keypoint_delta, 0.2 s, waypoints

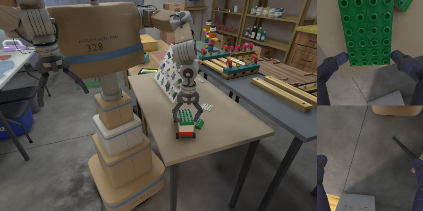R -336 298 538, 0 100 0, 82 0 57, 126, tips 0 -74 146, 0 74 147. L 112 491 641, 1 100 0, 100 -1 0, 63, tips 0 40 145, 0 -40 146. Base. Camera 604, -2 54 84, 100 3 0

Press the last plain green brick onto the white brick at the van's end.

R499500500500500500500500500 L505478505513501488489501513t500507500i500494500 B500500500
